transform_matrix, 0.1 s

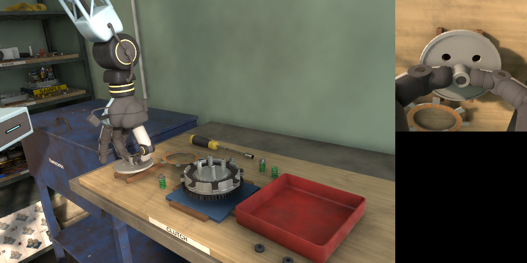R 492 123 54, 0 0 -100, -78 62 0, 16, tips 0 -21 157, 30 95 176, 0 19 159, -30 108 170. Camera 723 -590 371, -7 94 -32, 100 5 -7
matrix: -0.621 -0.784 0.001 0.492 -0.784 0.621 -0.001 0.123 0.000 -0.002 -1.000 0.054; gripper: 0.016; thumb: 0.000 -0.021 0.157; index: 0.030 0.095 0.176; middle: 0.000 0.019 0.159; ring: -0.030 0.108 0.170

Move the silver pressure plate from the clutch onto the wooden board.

matrix: -0.621 -0.784 -0.002 0.490 -0.784 0.621 0.002 0.124 0.000 0.002 -1.000 0.045; gripper: 0.002; thumb: 0.000 -0.014 0.154; middle: 0.000 0.007 0.153; ring: -0.030 0.107 0.171
